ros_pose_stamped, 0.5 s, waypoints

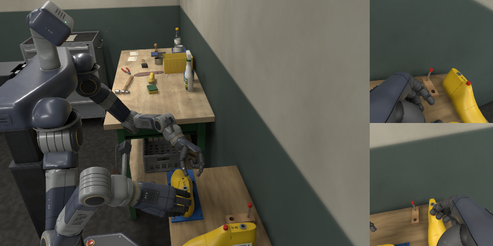R 383 -354 251, 28 64 -72, 91 -41 0, 81, tips 15 -2 124, 21 95 126, 4 95 125, -12 95 122, -27 93 108. L 474 -151 144, -13 -81 -57, -99 16 0, 16, tips 15 -25 124, 15 -68 125, 7 -43 73, -10 -40 65, -21 -39 59. Base. Camera 365 -938 823, 9 86 -51, 99 -12 -2
right_pose: {position: {x: 0.3832, y: -0.3544, z: 0.2515}, orientation: {x: -0.777, y: -0.506, z: -0.316, w: 0.204}}
right_gripper: {position: 0.0815}
right_thumb: {thumb_x: 0.0152, thumb_y: -0.0017, thumb_z: 0.1243}
right_index: {index_x: 0.0207, index_y: 0.0950, index_z: 0.1256}
right_middle: {middle_x: 0.0041, middle_y: 0.0947, middle_z: 0.1254}
right_ring: {ring_x: -0.0125, ring_y: 0.0952, ring_z: 0.1216}
right_little: {little_x: -0.0272, little_y: 0.0929, little_z: 0.1078}
left_pose: {position: {x: 0.4744, y: -0.1506, z: 0.1444}, orientation: {x: 0.574, y: -0.676, z: 0.300, w: 0.351}}
left_gripper: {position: 0.0157}
left_thumb: {thumb_x: 0.0153, thumb_y: -0.0249, thumb_z: 0.1238}
left_index: {index_x: 0.0155, index_y: -0.0681, index_z: 0.1248}
left_middle: {middle_x: 0.0066, middle_y: -0.0431, middle_z: 0.0730}
left_ring: {ring_x: -0.0097, ring_y: -0.0403, ring_z: 0.0653}
left_little: {little_x: -0.0212, little_y: -0.0389, little_z: 0.0589}
base: {forward: 0.0000, left: 0.0000, turn_left: 0.000}

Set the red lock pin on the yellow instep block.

right_pose: {position: {x: 0.3836, y: -0.3550, z: 0.2512}, orientation: {x: -0.776, y: -0.506, z: -0.315, w: 0.205}}
right_gripper: {position: 0.0811}
right_thumb: {thumb_x: 0.0155, thumb_y: -0.0015, thumb_z: 0.1242}
right_index: {index_x: 0.0207, index_y: 0.0951, index_z: 0.1256}
right_middle: {middle_x: 0.0042, middle_y: 0.0944, middle_z: 0.1252}
right_ring: {ring_x: -0.0124, ring_y: 0.0950, ring_z: 0.1215}
right_little: {little_x: -0.0280, little_y: 0.0964, little_z: 0.1061}
left_pose: {position: {x: 0.6163, y: -0.2200, z: 0.1152}, orientation: {x: 0.760, y: -0.475, z: 0.377, w: 0.236}}
left_gripper: {position: 0.0199}
left_thumb: {thumb_x: 0.0153, thumb_y: -0.0227, thumb_z: 0.1239}
left_index: {index_x: 0.0155, index_y: -0.0717, index_z: 0.1249}
left_middle: {middle_x: 0.0065, middle_y: -0.0434, middle_z: 0.0734}
left_ring: {ring_x: -0.0097, ring_y: -0.0403, ring_z: 0.0660}
left_little: {little_x: -0.0213, little_y: -0.0391, little_z: 0.0598}
base: {forward: 0.0001, left: 0.0002, turn_left: 0.000}
